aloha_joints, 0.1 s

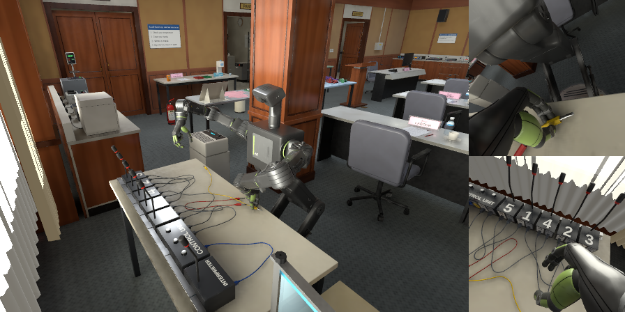R joints 136 80 -111 105 -68 88 -141, 383 -341 1078, -34 36 -87, 93 0 -37, 44, tips 15 17 124, 24 76 125, 7 77 125, -10 41 66, -21 39 60. L joints 99 31 -125 125 -58 49 98, 213 82 815, -2 3 -100, 89 46 0, 7, tips 15 -34 124, 24 -57 125, 7 -56 125, -10 -40 62, -21 -40 56. Torso joints 364. Base. Camera 983 1023 1642, -52 -75 -40, -82 57 0
[1.730, 0.536, -2.182, 2.190, -1.018, 0.856, 1.706, 0.08, 0.015, -0.034, 0.124, 0.024, -0.057, 0.125, 0.007, -0.056, 0.125, -0.010, -0.040, 0.062, -0.021, -0.040, 0.056, 2.367, 1.390, -1.933, 1.834, -1.194, 1.543, -2.467, 0.46, 0.015, 0.017, 0.124, 0.024, 0.076, 0.125, 0.007, 0.077, 0.125, -0.010, 0.041, 0.066, -0.021, 0.039, 0.060, 0.364, 0.000, 0.000, 0.000]

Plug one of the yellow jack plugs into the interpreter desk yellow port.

[1.772, 0.588, -2.151, 2.192, -0.962, 0.937, 1.656, 0.00, 0.016, -0.051, 0.118, 0.023, -0.048, 0.122, 0.006, -0.050, 0.122, -0.010, -0.040, 0.059, -0.020, -0.040, 0.055, 2.368, 1.390, -1.933, 1.835, -1.194, 1.543, -2.466, 0.47, 0.015, 0.017, 0.124, 0.024, 0.076, 0.125, 0.006, 0.077, 0.125, -0.010, 0.041, 0.066, -0.021, 0.039, 0.060, 0.364, 0.000, 0.000, 0.000]
